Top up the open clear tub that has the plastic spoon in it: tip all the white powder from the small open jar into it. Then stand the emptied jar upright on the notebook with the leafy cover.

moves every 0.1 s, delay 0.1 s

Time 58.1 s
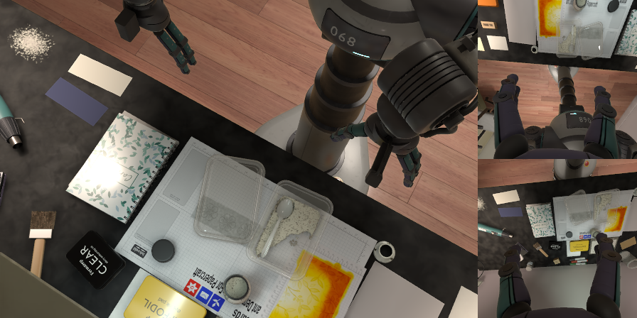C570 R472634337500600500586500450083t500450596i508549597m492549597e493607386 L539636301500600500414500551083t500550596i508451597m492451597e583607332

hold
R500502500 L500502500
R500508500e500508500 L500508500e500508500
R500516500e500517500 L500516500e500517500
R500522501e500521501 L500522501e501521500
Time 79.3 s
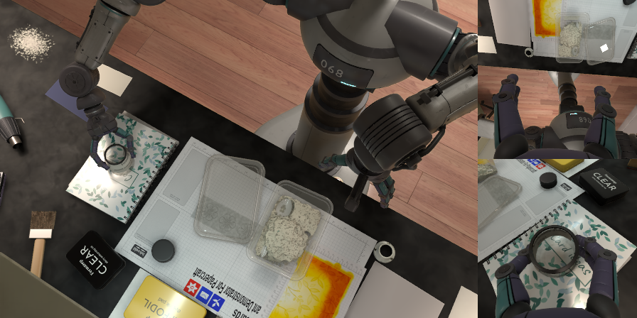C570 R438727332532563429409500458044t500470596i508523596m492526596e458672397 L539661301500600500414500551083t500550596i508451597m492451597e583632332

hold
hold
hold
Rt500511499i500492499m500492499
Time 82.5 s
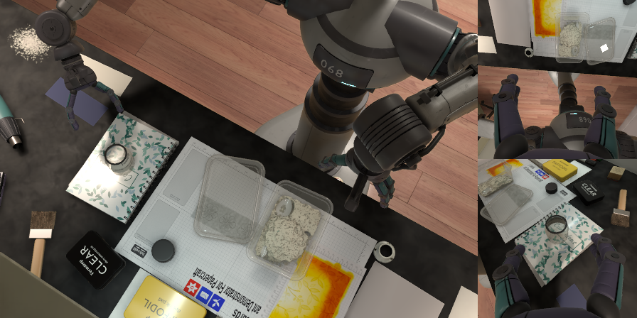C570 R431709347532563429409500458076t500456596i508543597m492544596e459664410 L539661301500600500414500551083t500550596i508451597m492451597e583632332

hold
hold
hold
hold
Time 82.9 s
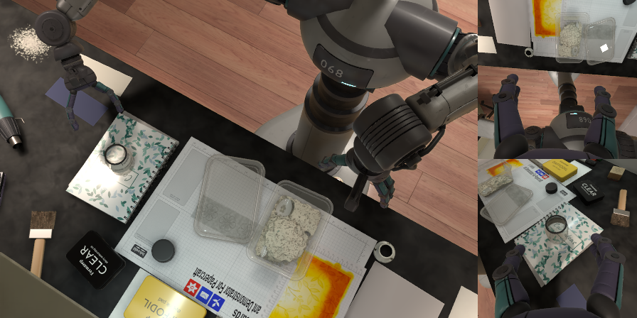C570 R431709347532563429409500458076t500456596i508543597m492544596e459664409 L539661301500600500414500551083t500550596i508451597m492451597e583632332

hold
hold
hold
hold
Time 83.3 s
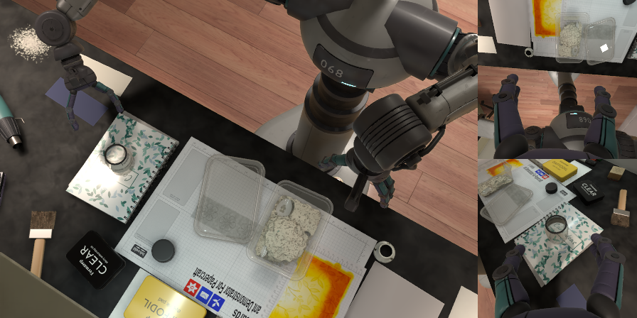C570 R431710347532563429409500458076t500456596i508543597m492544596e459664409 L539661301500600500414500551083t500550596i508451597m492451597e583632332

hold
hold
hold
hold
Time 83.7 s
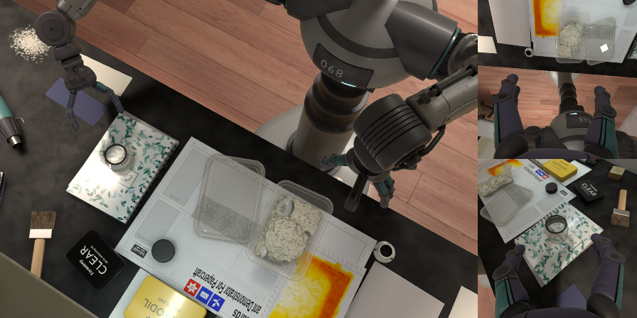C570 R431710347532563429409500458076t500456596i508543597m492544596e459664409 L539661301500600500414500551083t500550596i508451597m492451597e583632332

hold
hold
hold
hold
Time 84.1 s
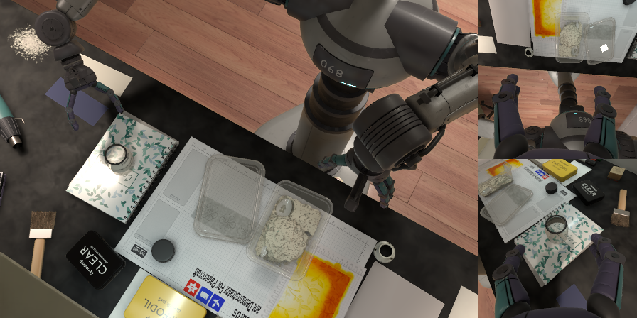C570 R431710347532563429409500458076t500456596i508543597m492544596e459664409 L539661301500600500414500551083t500550596i508451597m492451597e583632332

done
